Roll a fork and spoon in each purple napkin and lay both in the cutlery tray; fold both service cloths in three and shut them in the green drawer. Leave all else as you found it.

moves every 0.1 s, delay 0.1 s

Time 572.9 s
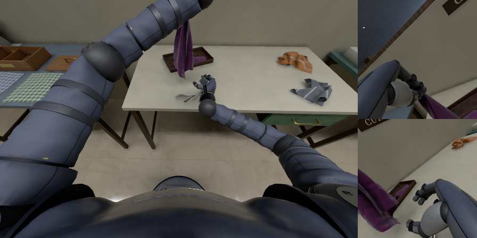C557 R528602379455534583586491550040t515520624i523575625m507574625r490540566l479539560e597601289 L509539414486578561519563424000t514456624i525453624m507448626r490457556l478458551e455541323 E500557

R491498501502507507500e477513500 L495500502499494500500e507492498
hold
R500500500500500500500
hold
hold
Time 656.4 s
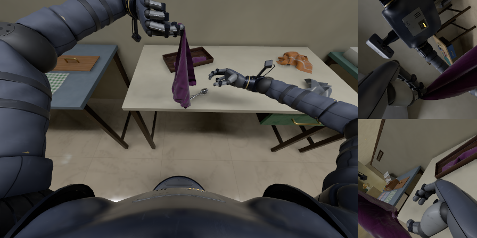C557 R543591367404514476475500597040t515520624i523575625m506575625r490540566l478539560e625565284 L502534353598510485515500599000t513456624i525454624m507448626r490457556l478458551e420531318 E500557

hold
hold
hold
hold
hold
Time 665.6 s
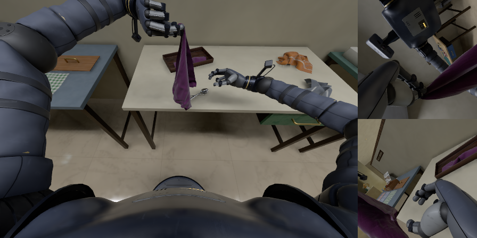C557 R543591367404514476476500597040t515520624i523575625m506575625r490540566l478539560e625565284 L502534353598510485515500599000t513456624i525454624m507448627r490457556l478458551e420531318 E500557

hold
R495498494500502501500t500503500i500497500m500497500
R490496489500505501500t500504500i500498500m500498500
R489496487500506501500t500502500i500497500m500498500
R488496487500506501500t500505500i500497500m500498500
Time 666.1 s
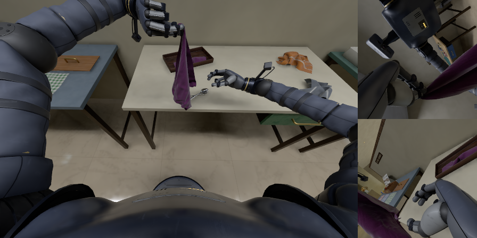C557 R540590364403513480480500598035t515522624i523572625m506573625r490540566l478539560e626565282 L502534353598510485515500599000t513456624i525454624m507448627r490457556l478458551e420531318 E500557

R488496489500506501500t501511498i500494499m500494499r500500497l501500498
R488497490500506501500t500499500i500501500m500499500r500500501l501500500
R488498491499506502500i500502500r500500501
R488498492499506502500l500500501
R487498494500505502500
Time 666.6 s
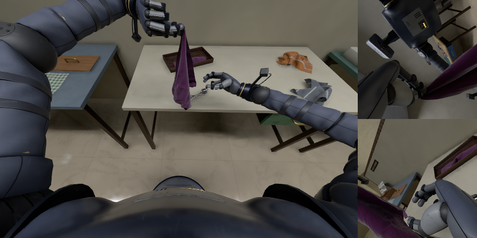C557 R534588359401510492492500600032t515524624i523571625m506570625r490540566l479539559e629567276 L502534353598510485515500599000t513456624i525454624m507448627r490457556l478458551e420531318 E500557

R486499496500505501500
R486499498
R487499499500501500500
R487500499
R486500499
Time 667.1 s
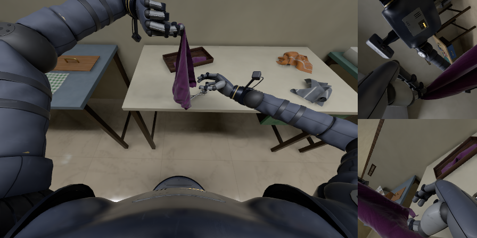C557 R526587357400509498498500600033t515523624i523571625m506571625r490540566l479539560e627572276 L502534353598510485515500599000t513456624i525454624m507448627r490457556l478458551e420531318 E500557

R486500499
R486500499
R486500499
R487500500
R492500500
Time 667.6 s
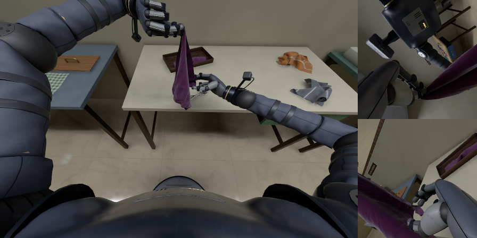C557 R518587357400509498498500600033t515523624i523571625m506571625r490540566l479539560e624575279 L502534353598510485515500599000t513456624i525454624m507448627r490457556l478458551e420531318 E500557

hold
hold
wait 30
Rt500504500i500497500m500497500
Ri500496500m500496500
Rt500504500i500496500m500496500
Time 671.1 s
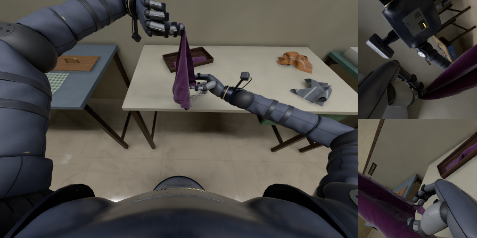C557 R517587357400509498498500600030t515524624i523570625m506569625r490540566l479539560e623576280 L502534353598510485515500599000t513456624i525454624m507448627r490457556l478458551e420531318 E500557

Rt500504500i500496500m500496500
Ri500496500m500496500
Rt500503500i500496500m500496500
Rt500503500i500496500m500496500
Rt500503500i500496500m500496500
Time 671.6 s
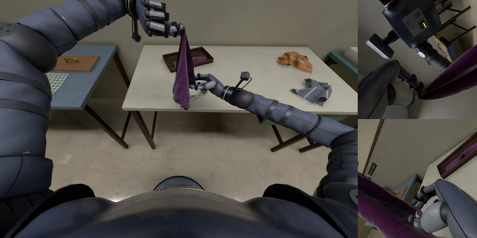C557 R517587357400509498498500600018t515530624i523563625m506563625r490540566l479539560e623576280 L502534353598510485515500599000t513456624i525454624m507448627r490457556l478458551e420531318 E500557

Rt500504500i500496500m500496500
Rt500504500i500496500m500496500
Rt500504500i500495500m500496500
Rt500504500i500495500m500495500
Rt500504500i500495500m500495500
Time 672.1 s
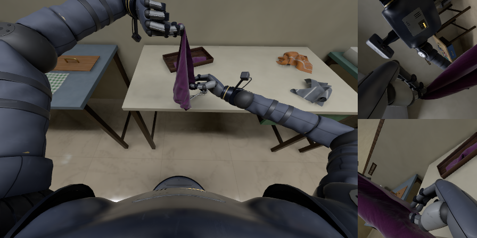C557 R517587357400509498498500600006t515535624i524556625m506556625r490540566l479539560e623576280 L502534353598510485515500599000t513456624i525454624m507448627r490457556l478458551e420531318 E500557

Rt500504500i500495500m500495500
Rt500504500i500495500m500495500
Rt499504500i500495499m500495500
Rt500505500i500495499m500495500
Rt500507500
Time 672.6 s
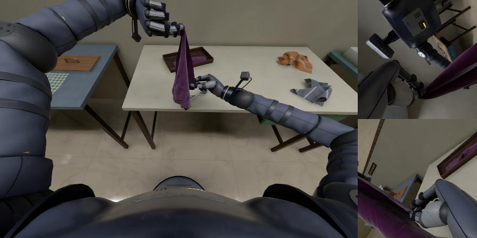C557 R517587357400509498498500600000t515538625i524550625m506550626r490540566l479539560e623576280 L502534353598510485515500599000t513456624i525454624m507448627r490457556l478458551e420531318 E500557

Rt500508497i499497499m500496497
Rt501520492i497492497m499490494r500501498l500500498
Rt503530486i495487494m498484490r500500497
Rt503532485i495486493m497483490r500500497l501500497
Rr500500497
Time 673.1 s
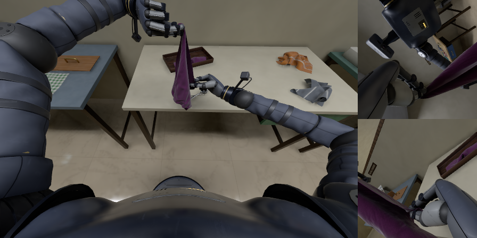C557 R517587357400509498498500600000t515540625i524548625m507550626r490540564l478539558e623576280 L502534353598510485515500599000t513456624i525454624m507448627r490457556l478458551e420531318 E500557

Rr500500497l501501498
Rr500500497l501500498
Rr500500497l500500498
Rl500500498
Rr500501497l500500498
Rl500501498
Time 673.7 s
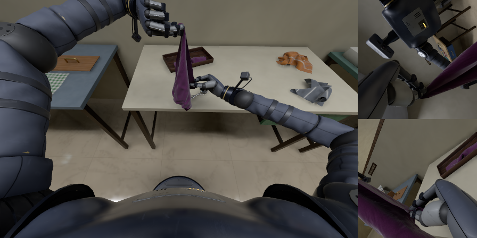C557 R517587357400509498498500600000t515540625i522548625m507550626r490540559l479540554e623576280 L502534353598510485515500599000t513456624i525454624m507448627r490457556l478458551e420531318 E500557

hold
Rr500501499l500501499
Rl500501499
Rr499501499
Rr499501499
Rr500501499
hold
Rr500501500
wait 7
Re501497501
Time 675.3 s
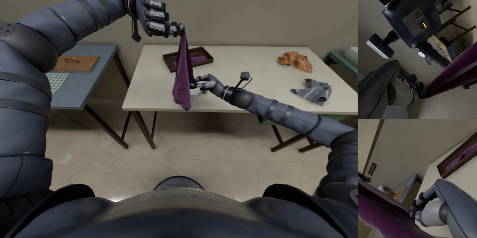C557 R517587357400509498498500600000t515540625i522548625m507550626r490543556l478542551e623576280 L502534353598510485515500599000t513456624i524454624m507448627r490457556l478458551e420531318 E500557

Re501495502
Re501495502
Re501495502
Re501494502
Re501492503
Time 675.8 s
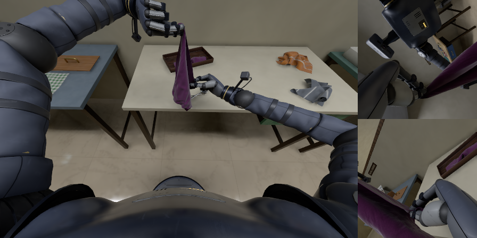C557 R517587357400509498498500600000t515540625i522548625m507550626r490543556l478542551e624574281 L502534353598510485515500599000t513456624i524454624m507448627r490457556l478458551e420531318 E500557

Re501492503
Re501492503
Re501490504
Re500488506
Re500484507
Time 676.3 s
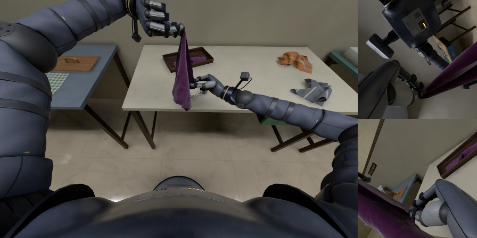C557 R517588357400509498498500600000t515540625i522548625m507550626r490543556l478542551e624569283 L502534353598510485515500599000t513456624i524454624m507448627r490457556l478458551e420531318 E500557

Re500481508
R503497500500501498500e502482504 L500501500500500501500
R508493499500501495500 L500503500500499503500
R512490499500501493500 L500503500501498504500
R513489499500501492500 L500504500501498505500
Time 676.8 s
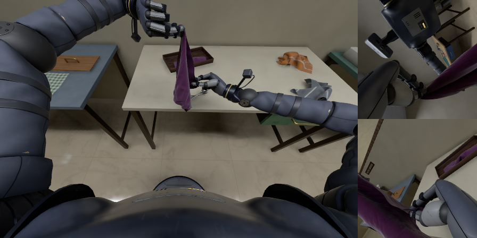C557 R520586357401514499499500600000t515540625i522548625m507550626r490543556l478542551e625561285 L502535353598513486514500599000t513456624i524454624m507447627r490457556l478458551e420531318 E500557

R513489499500501493500 L500504501500499505500
R512489499500501493500 L500504502500499504500
R512490500500501492500 L500505502500498504500
R512490500500501492500e505477494 L500505501501498505500e498499498
R512489499500501492500m497484491 L500504500501498505500e501493500
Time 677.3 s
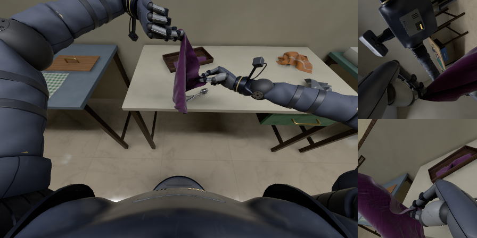C557 R527581357404528501501501600000t515541625i522549625m507550626r490543556l478542551e629553279 L502538354597522489511501599000t513456624i524454624m507447627r490457556l478458551e420529318 E500557

R512489499500501493500i497485493 L500504500500499505500e502494499
R512490499499501493500e505492491 L500504501500499505500e502495499
R512490499499501492500e505499490 L501504502500498505500e501496499
R512490499500501492500e504497491 L501504501501498505500
R512489500500501492500 L500504501501499504500
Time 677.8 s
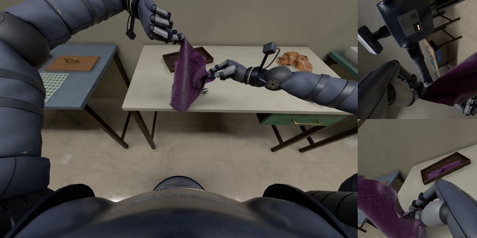C557 R534575357409542503504501600000t516540625i523548625m506548626r490543556l478542551e632546275 L502541354595531492508501600000t513456624i524454624m507447627r490457556l478458551e420527317 E500557

R511489500500501493500 L499504501500499504500
R512490499500501493500 L500504501500498505500
R512490500500501492500 L500504501501498505500
R512490500500501492500 L500504500501499505500
R512490499500501493500 L500504501500499505500
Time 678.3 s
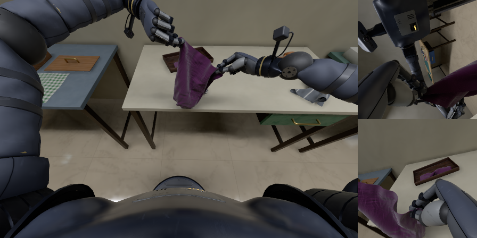C557 R541570357416555505506501600000t516540625i523548625m506548626r490543556l478542551e634543271 L502544355592539495506500600000t513456624i524454624m507447627r490457556l478458551e420525317 E500557

R512490499500501493500 L500504501500498505500
R512490500499501492500 L500504501501498505500
R512489500499502492500 L500504501501498504500
R512490500500501493500 L501505501500499504500
R512490499500501493500 L500505501500499505500
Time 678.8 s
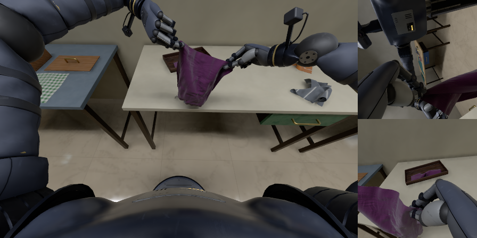C557 R549565357425566506509501600000t516540625i523548625m506548626r490543556l478542551e635540268 L502547356588547498502500600000t513456624i524454624m507447627r490457556l478458551e421523317 E500557

R509493500500501494500 L500503501500499504500
R503497500
R500499500 L500500500
hold
hold
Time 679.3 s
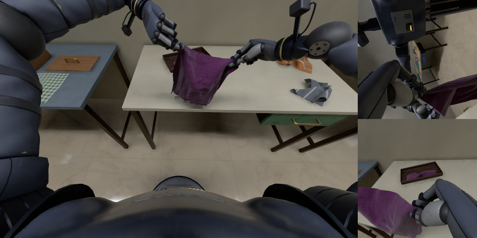C557 R552563356430571507510500600000t516540625i523548625m506548626r490543556l478542551e635539267 L502548356586551499502500600000t513456624i524454624m507447627r490457556l478458551e422523317 E500557

hold
hold
hold
hold
hold
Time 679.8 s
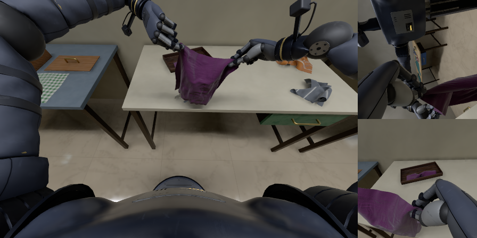C557 R552563357430571507510500600000t516540625i523548625m506548626r490543556l478542551e635539267 L502548356586551499502500600000t513456624i524454624m507447627r490457556l478458551e422523317 E500557

hold
hold
hold
hold
hold
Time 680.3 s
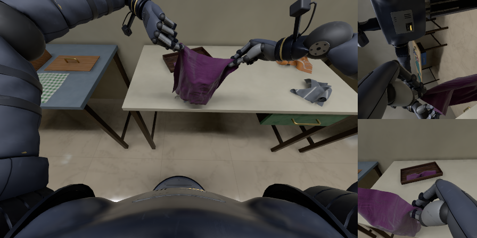C557 R552563357430571507510500600000t516540625i523548625m506548626r490543556l478542551e635539267 L502548356586551499502500600000t513456624i524454624m507447627r490457556l478458551e422523317 E500557

hold
hold
hold
hold
hold
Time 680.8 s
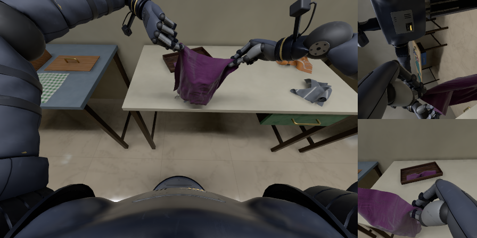C557 R552563357430571507510500600000t516540625i523548625m506548626r490543556l478542551e635539267 L502548356586551499502500600000t513456624i524454624m507447627r490457556l478458551e422523317 E500557

hold
hold
hold
hold
hold
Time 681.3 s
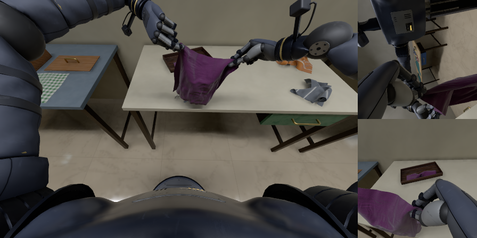C557 R552563357430571507510500600000t516540625i523548625m506548626r490543556l478542551e635539267 L502548356586551499502500600000t513456624i524454624m507447627r490457556l478458551e422523317 E500557

hold
hold
hold
hold
hold
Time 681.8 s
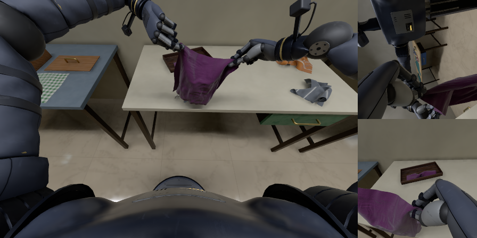C557 R552563357430571507510500600000t516540625i523548625m506548626r490543556l478542551e635539267 L502548356586551499502500600000t513456624i524454624m507447627r490457556l478458551e422523317 E500557

hold
hold
hold
hold
R496498502500501499500 L495501502500498501500
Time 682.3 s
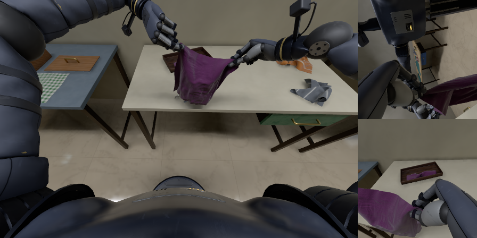C557 R552563357430571507510500600000t516540625i523548625m506548626r490543556l478542551e635539267 L502548356586551499502500600000t513456624i524454624m507447627r490457556l478458551e422523317 E500557

R492497504500501498500 L489502504500497502500
R490496504500501498500 L486503504500497502500
R490496504500501498500 L486503505500496503500
R490496504500501497500e494492511 L487503505500496503500
R491496504499501497500e494491511 L488503504500497503500
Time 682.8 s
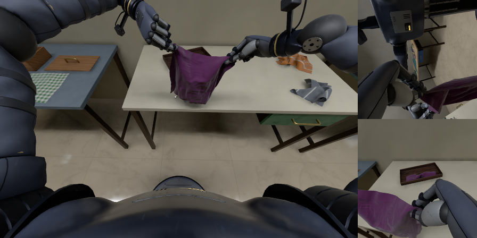C557 R548561359432573508512500599000t516540625i523549625m506548626r490543556l478542551e633537271 L496549359584554504496500600000t513456624i525453624m507447627r490457556l478458551e419522315 E500557

R491496504499501498500e494492510 L488503504499497502500
R491497504500501498500 L487502505499497502500
R490496504500501498500 L487503505500497503500
R491496504500501498500 L487503504500496503500
R491496504500501498500 L487503504500496503500
